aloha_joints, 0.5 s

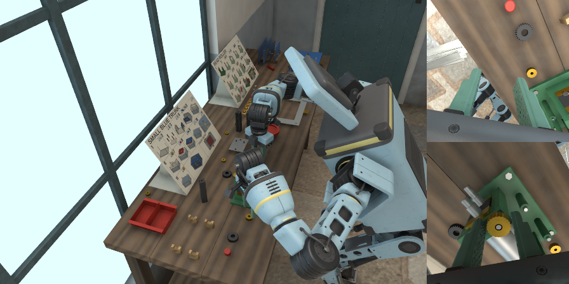R joints 132 2 -82 89 -81 98 -156, 443 71 149, 0 0 -100, -90 43 0, 34. L joints 148 80 -87 120 108 -112 -90, 379 401 201, -1 0 -100, 72 -69 -1, 42. Torso joints 319. Base. Camera 159 1113 1083, 33 -71 -62, -93 -37 -7
[2.577, 1.402, -1.521, 2.101, 1.892, -1.947, -1.577, 0.38, 2.307, 0.027, -1.438, 1.555, -1.408, 1.710, -2.715, 0.31, 0.319, 0.000, 0.000, 0.000]

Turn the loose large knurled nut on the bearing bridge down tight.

[2.576, 1.401, -1.522, 2.100, 1.892, -1.946, -1.578, 0.38, 2.299, 0.026, -1.429, 1.554, -1.416, 1.719, -2.883, 0.14, 0.319, 0.000, 0.000, 0.000]
